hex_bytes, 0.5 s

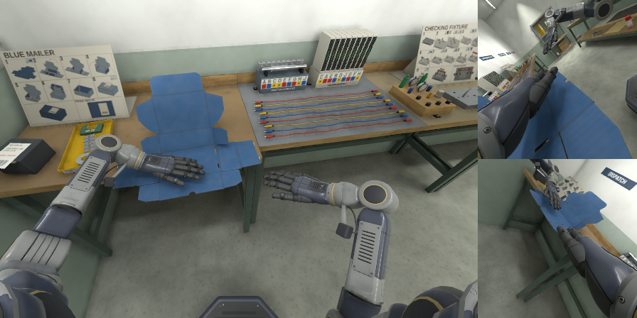R 158 543 304, -26 95 17, -80 -31 52, 29, tips 56 104 74, 27 143 97, 4 153 102, -17 145 98, -39 121 88. L -212 565 388, 36 93 -1, -93 36 3, 29, tips 56 -104 74, 27 -143 97, 4 -154 102, -17 -145 97, -40 -124 85. Base. Head 0 48. Camera 1405, 0 75 67, 100 0 0

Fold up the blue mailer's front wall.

BF0AF5BC16C67BF86DB2680080080080080080080080080080080080080080080055CC2B73D7F76E1510B26800800800800800800800800800800800800800800800800800800800800
